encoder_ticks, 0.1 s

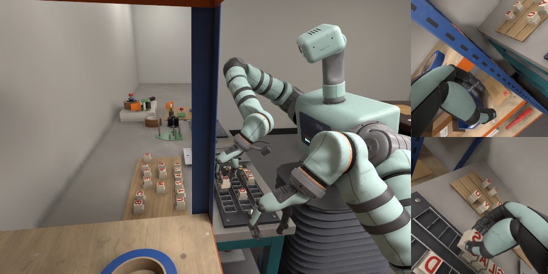R joints 132 28 -101 110 97 -85 140, 472 69 72, 0 0 -100, 100 0 0, 18, tips 13 24 104, 18 53 106, 3 55 105. L joints 29 61 22 134 113 -135 85, 448 349 121, 0 0 -100, -100 0 0, 34, tips 13 -16 104, 18 -63 106, 4 -63 105. Torso joints 137. Base. Camera 637 689 470, -14 -92 -37, -99 15 2
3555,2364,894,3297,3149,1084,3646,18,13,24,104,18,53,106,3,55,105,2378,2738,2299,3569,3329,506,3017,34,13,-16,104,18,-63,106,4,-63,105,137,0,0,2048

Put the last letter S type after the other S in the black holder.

3555,2335,875,3283,3150,1070,3678,3,13,34,102,17,46,103,3,52,104,2378,2737,2300,3568,3329,506,3016,34,13,-16,104,18,-62,106,4,-63,105,137,0,0,2048
